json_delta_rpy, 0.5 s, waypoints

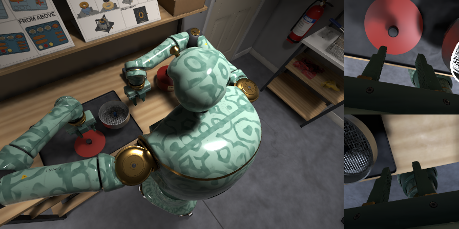R 371 50 189, -1 -1 -100, 0 -100 1, 36. L 374 323 141, 0 0 -100, 0 -100 0, 49. Base. Camera -68 267 900, 35 -38 -86, -59 -80 11

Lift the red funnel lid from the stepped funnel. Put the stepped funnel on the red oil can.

{"right": {"position": {"x": 10.1, "y": 69.8, "z": -8.7}, "rotation": {"roll": 0.6, "pitch": -0.6, "yaw": -0.1}}, "left": {"position": {"x": -4.8, "y": 20.5, "z": -62.2}, "rotation": {"roll": -0.5, "pitch": -0.2, "yaw": -0.4}}, "base": {"forward": 0.3, "left": 0.3, "turn_left": 0.0}}
